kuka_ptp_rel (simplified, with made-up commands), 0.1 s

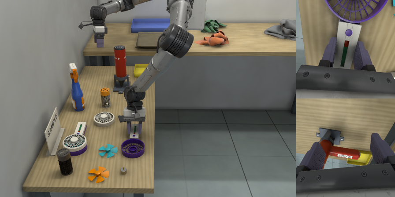R joints 71 12 -82 91 70 -87 -125, 503 53 243, 6 11 -99, 39 -92 -8, 94. L joints -23 86 -35 105 42 -49 -42, 216 596 33, -2 31 -95, 100 6 0, 37. Torso joints 448. Base. Camera 34 1632 830, 10 -85 -51, -99 -11 -1

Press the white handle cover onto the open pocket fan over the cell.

R: PTP_REL {A1 0.03, A2 0.08, A3 0.01, A4 0.07, A5 0.03, A6 -0.04, A7 -0.01}
L: PTP_REL {A1 0.14, A2 -0.46, A3 0.04, A4 -0.24, A5 -0.15, A6 -0.18, A7 -0.23}
L: GRIP(27.1)
